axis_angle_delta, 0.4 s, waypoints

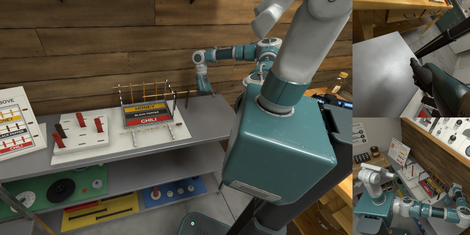R 299 -521 141, 24 -10 -97, -79 56 -25, 0, tips 54 100 78, 23 47 56, 5 45 53, -12 42 47, -29 43 47. Base. Camera 146 370 760, 23 -71 -67, -93 -37 7

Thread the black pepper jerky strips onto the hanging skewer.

position: -2.4 2.8 0.4; rotation: 0.67 0.08 -0.74 0.7; thumb: 0.0 -0.1 0.0; index: 0.0 0.2 -0.1; middle: 0.0 0.2 -0.1; ring: -0.1 0.1 0.0; little: 0.0 0.1 0.0
base: 0.0 0.0 0.0
